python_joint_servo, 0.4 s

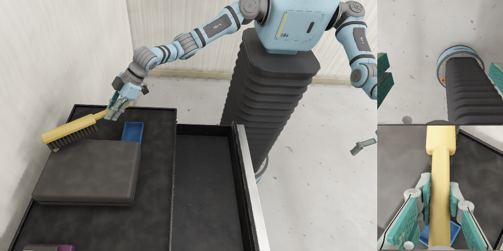R joints 42 57 58 21 -76 28, 439 -713 1117, 33 -56 -76, -85 -53 2, 21. L joints 67 0 46 0 -113 0, 552 211 1075, 0 0 -100, 0 -100 0, 120. Torso joints 459. Camera 986 -474 1714, -64 5 -76, 0 100 6
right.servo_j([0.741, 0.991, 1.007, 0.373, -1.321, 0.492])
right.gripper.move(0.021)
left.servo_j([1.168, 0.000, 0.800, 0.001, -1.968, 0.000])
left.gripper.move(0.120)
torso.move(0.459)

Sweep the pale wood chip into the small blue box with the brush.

right.servo_j([0.787, 1.022, 0.899, 0.448, -1.240, 0.336])
right.gripper.move(0.001)
left.servo_j([1.166, 0.000, 0.805, 0.000, -1.970, 0.000])
